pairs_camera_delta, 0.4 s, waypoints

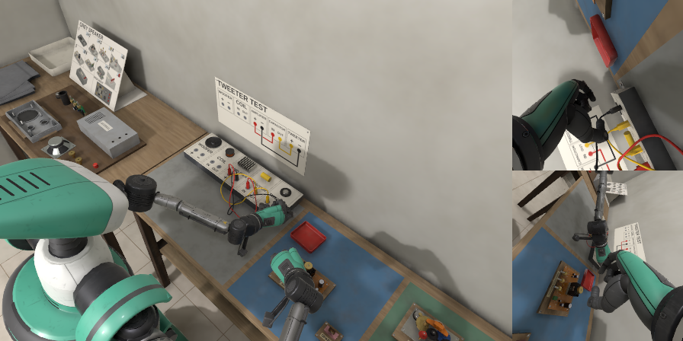R 94 275 1032, 34 34 88, -60 -64 48, 16, tips 17 25 106, 17 69 107, 6 43 74, -10 40 66, -21 39 60. L 70 121 1331, 14 -48 87, -99 -13 9, 25, tips 16 -19 106, 16 -75 108, 6 -43 74, -10 -40 66, -21 -39 59. Base. Camera 1940, 1 -68 -73

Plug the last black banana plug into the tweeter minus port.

R: position x=+0 y=+0 z=+0 grip=+1 thumb thumb_x=+0 thumb_y=+0 thumb_z=+0 index index_x=+0 index_y=+0 index_z=+0 middle middle_x=+0 middle_y=+0 middle_z=+0 ring ring_x=+0 ring_y=+0 ring_z=+0 little little_x=+0 little_y=+0 little_z=+0 | L: position x=-10 y=-4 z=-59 rotation rx=+0.1 ry=-0.2 rz=+0.0 grip=+1 thumb thumb_x=+0 thumb_y=+0 thumb_z=+0 index index_x=+0 index_y=+0 index_z=+0 middle middle_x=+0 middle_y=+0 middle_z=+0 ring ring_x=+0 ring_y=+0 ring_z=+0 little little_x=+0 little_y=+0 little_z=+0 | base forward=+0 left=+0 turn_left=+0.0
